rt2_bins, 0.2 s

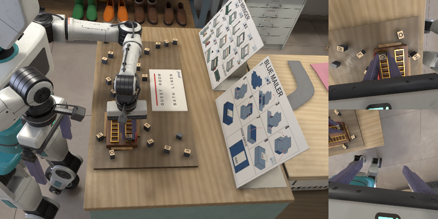R 329 -212 1177, 0 0 -100, 0 -100 0, 128. L 436 65 944, 5 0 -100, -94 -33 -5, 25. Base. Camera 639 -565 1893, -9 64 -76, 96 25 10

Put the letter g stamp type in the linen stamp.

0 128 128 128 128 128 128 0 128 128 128 128 128 128 205 128 128 128
